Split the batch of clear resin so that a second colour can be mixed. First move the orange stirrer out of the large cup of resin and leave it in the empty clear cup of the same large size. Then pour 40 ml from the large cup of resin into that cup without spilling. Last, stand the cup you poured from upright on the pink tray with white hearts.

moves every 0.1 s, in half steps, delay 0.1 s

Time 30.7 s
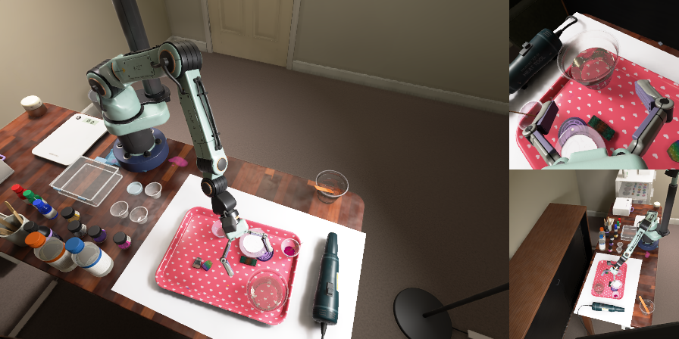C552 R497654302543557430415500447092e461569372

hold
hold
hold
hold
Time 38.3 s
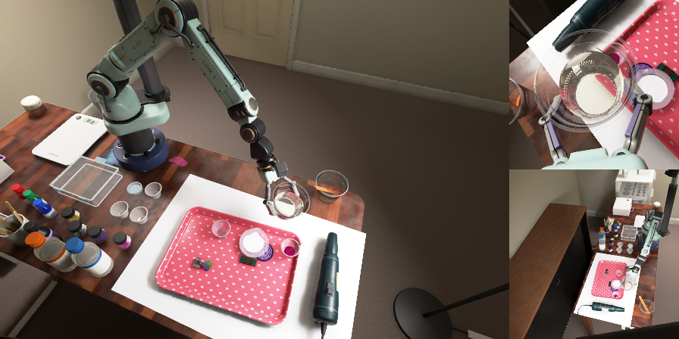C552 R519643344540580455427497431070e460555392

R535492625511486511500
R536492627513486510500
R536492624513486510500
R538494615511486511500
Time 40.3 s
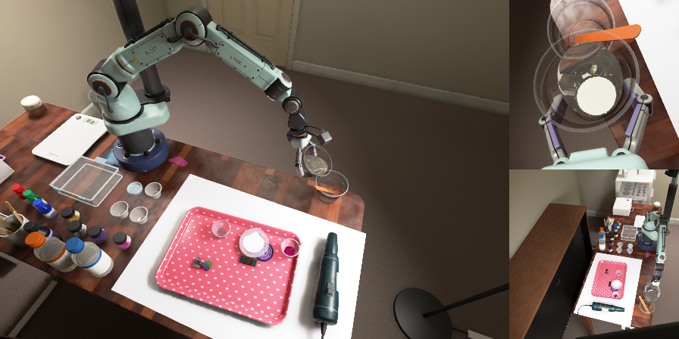C552 R536647372529594481445500416070e466564396

R500496503513500523500
R500496503516500525500
R502494501517500523500
R500494497516500522500
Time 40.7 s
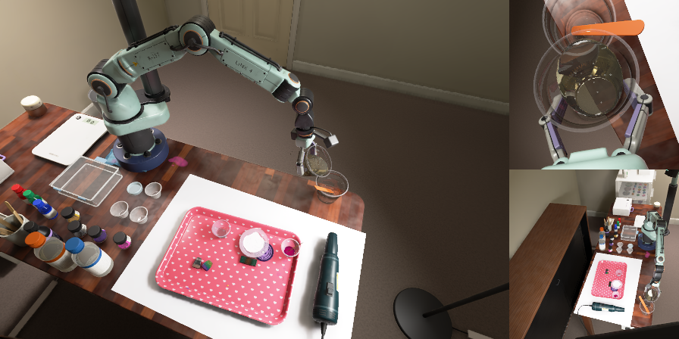C552 R536646372516598489445500417070e468569393

R500494497512500517500
R498494499507500513500
R500496500507500511500
R500496500505500509500
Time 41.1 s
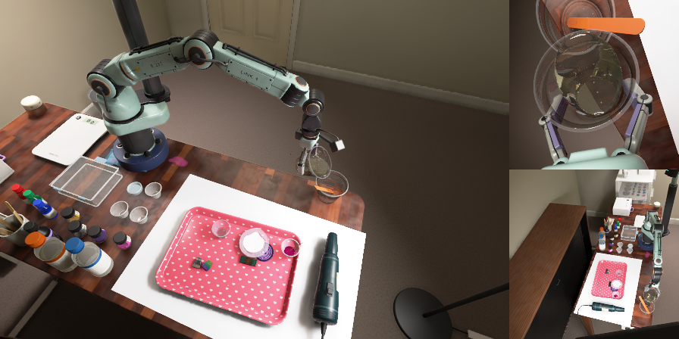C552 R536645372507600495445500416070e470573390

R501498498505500509500
R501496498505500509500
R502498501505500509500
R502496501507500508500
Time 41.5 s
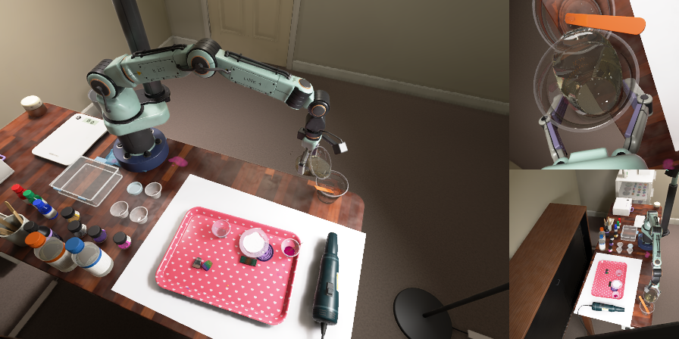C552 R537645372503600498445500416070e471578388

hold
R501498498502500504500
hold
hold
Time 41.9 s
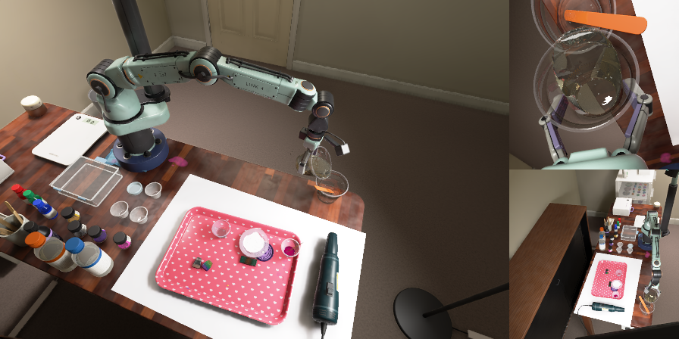C552 R537645372500600500445500416070e472581387

R500498500502500501500
hold
hold
R500500500
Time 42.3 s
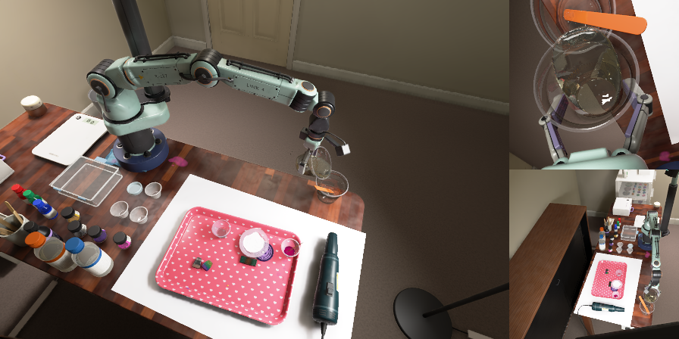C552 R537645372499600501445500416070e472582387

hold
hold
hold
hold
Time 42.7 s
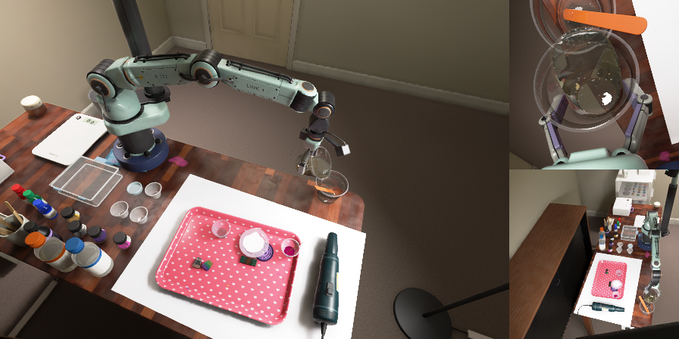C552 R537645372499600501445500416070e472582386

hold
hold
hold
hold
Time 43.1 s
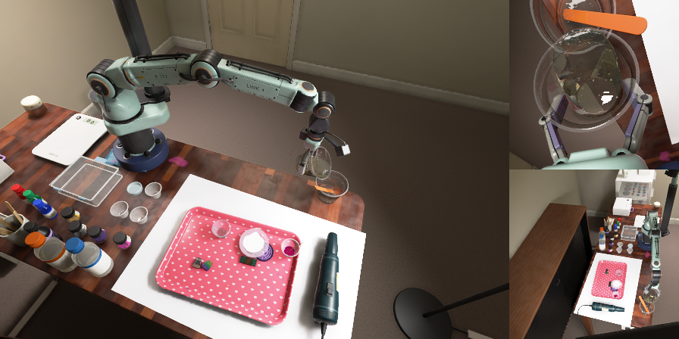C552 R537645372499600501445500416070e472582386

hold
hold
hold
hold
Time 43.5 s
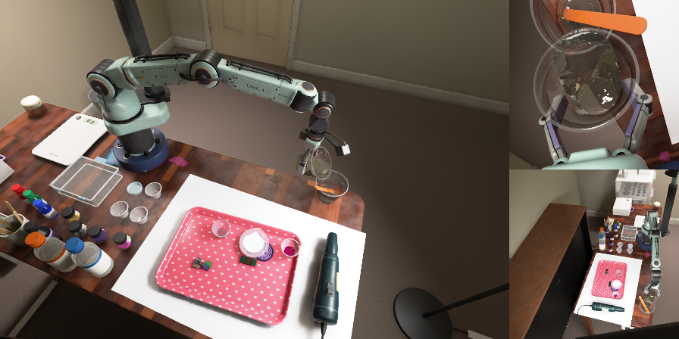C552 R537645372499600501445500416070e472582386

hold
hold
hold
R500498500502500501500
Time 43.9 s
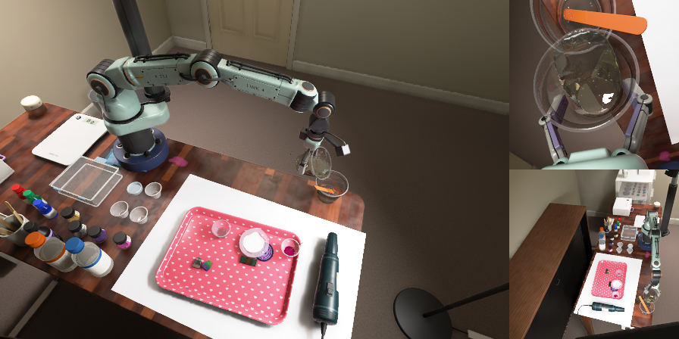C552 R537645372499600501445500416070e472582386

hold
hold
hold
R500500500
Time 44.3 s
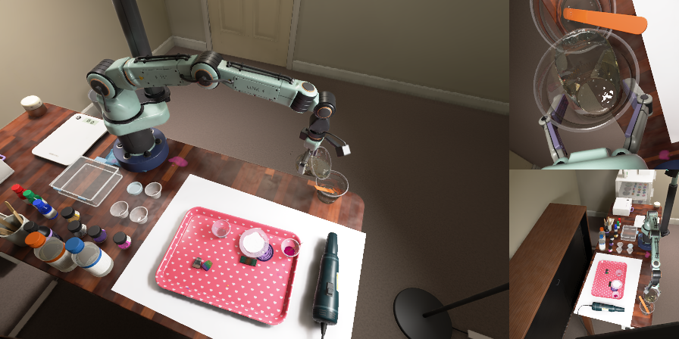C552 R537645372499600501445500416070e472583386

hold
hold
hold
hold
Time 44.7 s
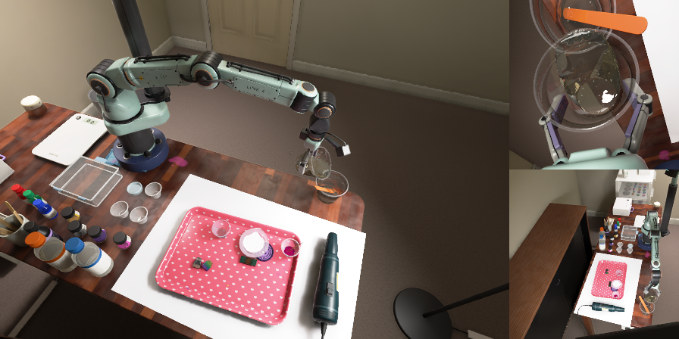C552 R537645372499600501445500416070e472583386

hold
hold
hold
hold
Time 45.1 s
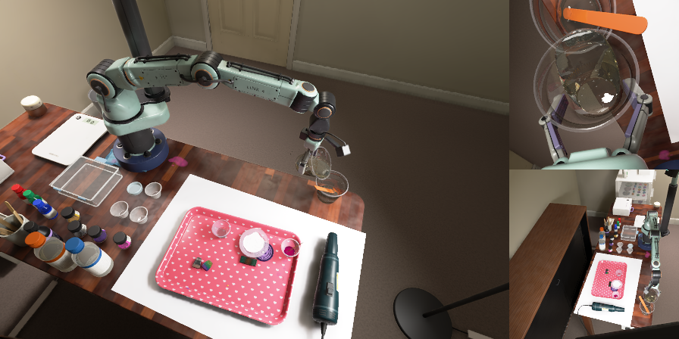C552 R537645372499600501445500416070e472583386

R502502501495500496500
R499504502491500488500
R499506502486500479500
R497506500482500474500e481424544
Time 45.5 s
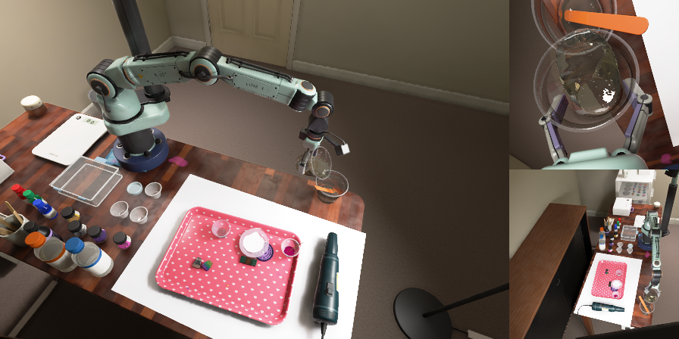C552 R537645372504600498445500416070e471578388

R497506500479500468500
R497504500480500467500
R497502500482500471500
R498500499487500477500
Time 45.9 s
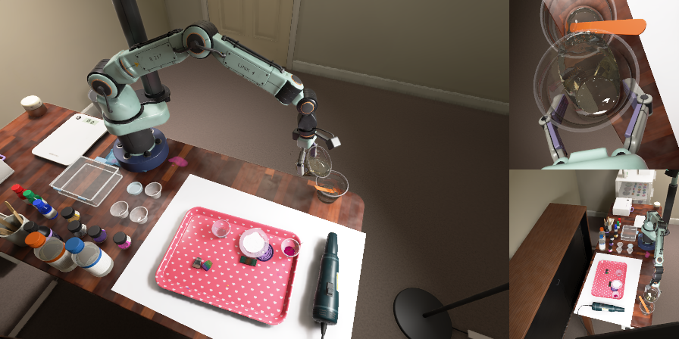C552 R536647372522597486445500416070e468567396

R498500499491500485500
hold
hold
hold
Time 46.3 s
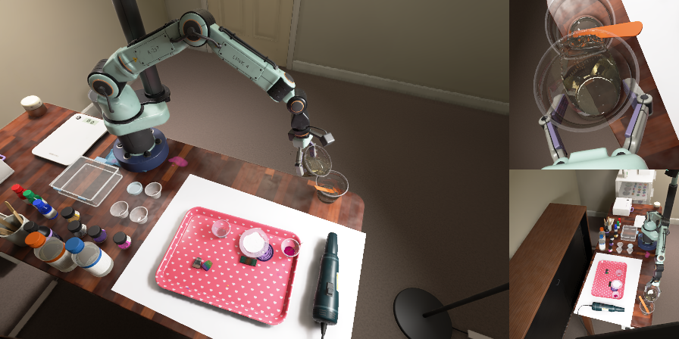C552 R536647372526595483445500416070e467565399

hold
hold
hold
hold
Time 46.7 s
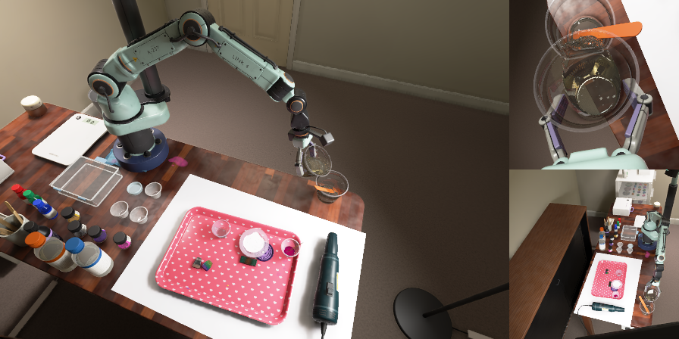C552 R536647372526595483445500416070e467565399

hold
hold
R500500500498500499500
R501500498495500496500
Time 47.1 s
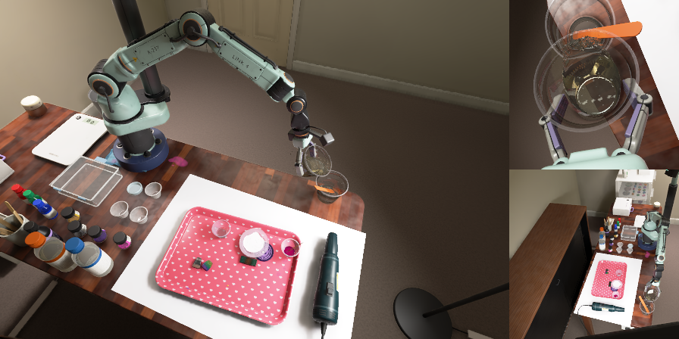C552 R536647372527595483445500416070e467565399

R503498500493500492500
R503498500491500488500
R503498500489500484500
R501498498488502483500
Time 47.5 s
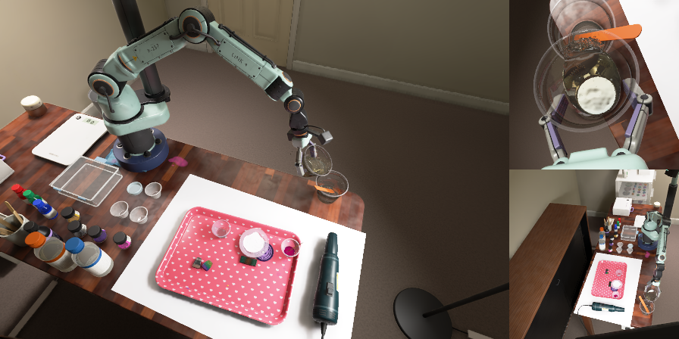C552 R537647372532593479445500416070e467564401

R494494505488504483500
R485488513488506483500
R469484517487510485500
R460482512487514487500
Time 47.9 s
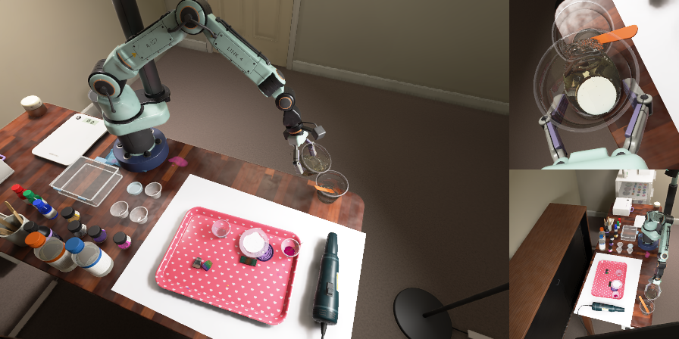C552 R534645374540587471442499419070e464560406

R456484491489516489500
R456488466489518489500
R457494431490516490500
R459498405489516491500
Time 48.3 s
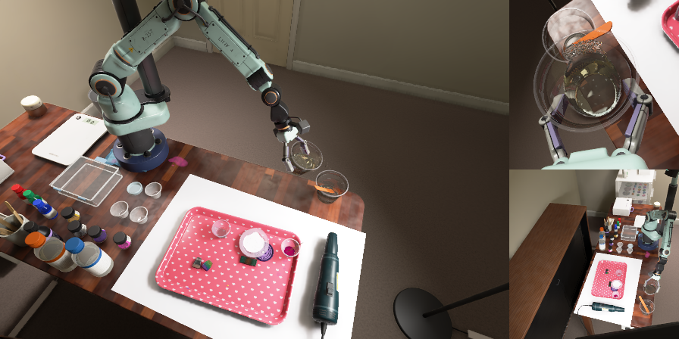C552 R528643370542583463435498424070e461556408

R461502387491514493500
R462504379491514493500
R461504377492514491500
R463504375490514490500
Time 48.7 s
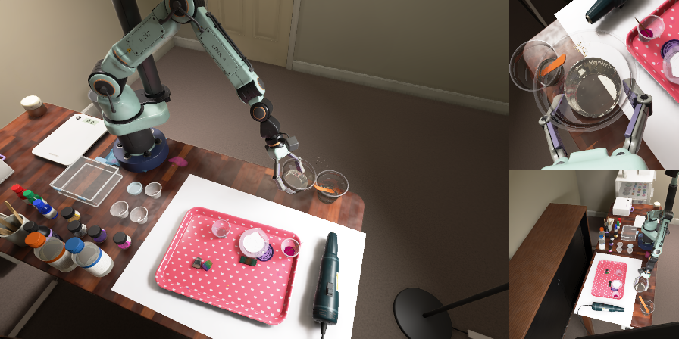C552 R522644351542579455429497429070e462556402

R463504375490514490500
R463504375490514490500
R463502375492514491500
R464504373491514493500
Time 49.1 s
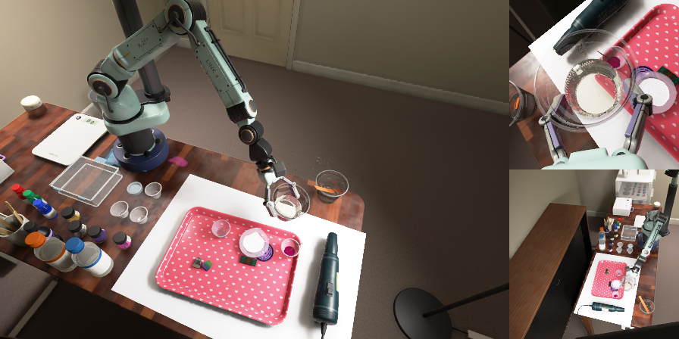C552 R515645329542574447423498436070e463559393

R464504373491514493500
R464504373491514493500
R463502375490514490500
R463506378492514491500
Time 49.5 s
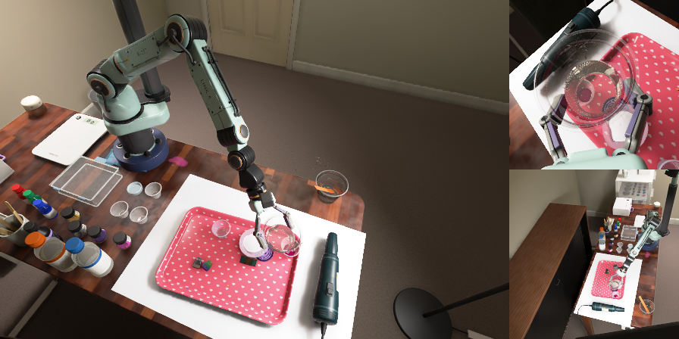C552 R510645311541570441419498441070e463564383

R467512386492512491500
R470522398492510494500
R477538422494508495500
R483554444495506496500
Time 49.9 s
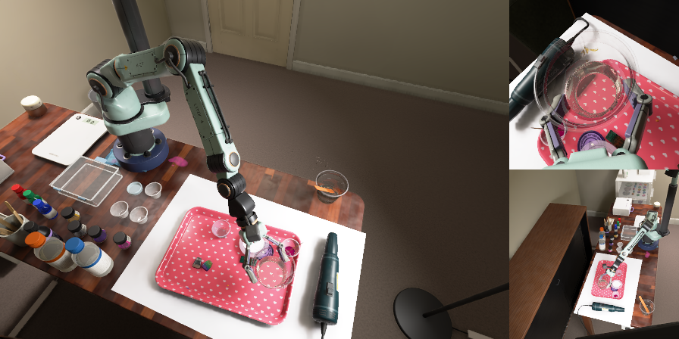C552 R505649293540565436416499447070e463571373

R490568467
R495574486
R498566496
R500554500
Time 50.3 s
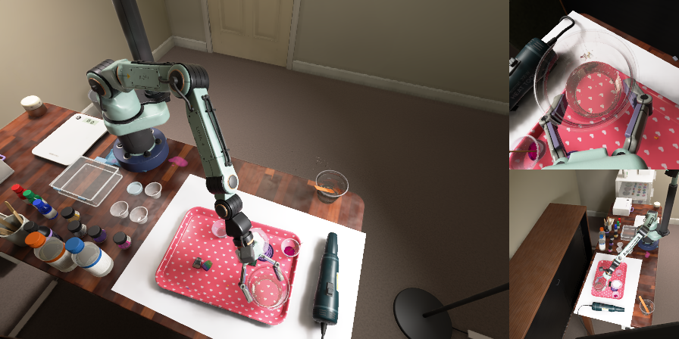C552 R504659290540565435415499448070e465581369

R500536500
R500522500
R500512500
hold
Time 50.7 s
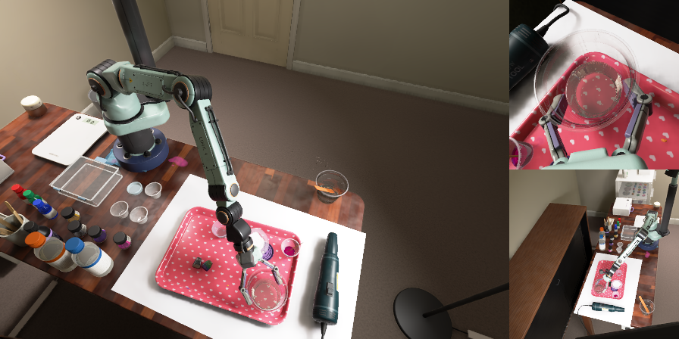C552 R504664290540564435415499447070e465584368

hold
hold
hold
R500502500500500500522
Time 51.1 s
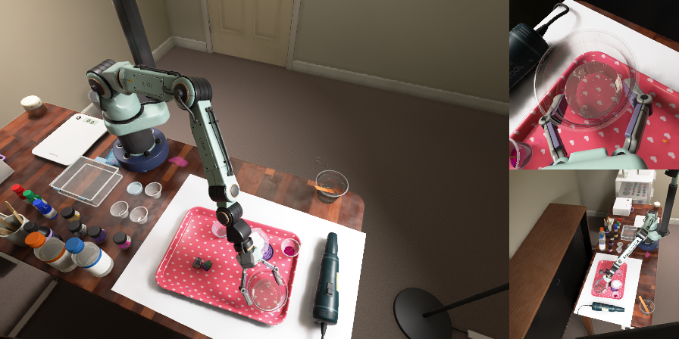C552 R504664290540564435415499447070e465585368

hold
hold
hold
hold
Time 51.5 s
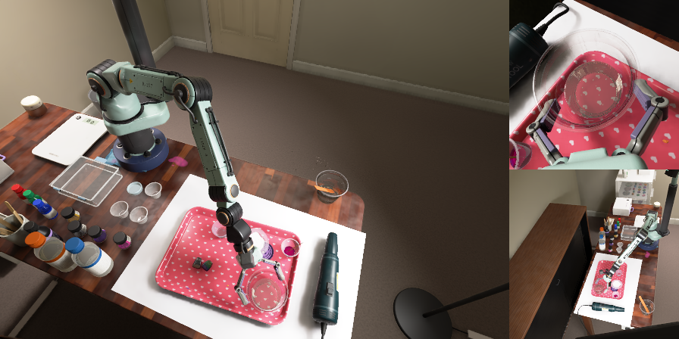C552 R504664290540564435415499447092e465585368

hold
R499500502
R496496505
R493490509
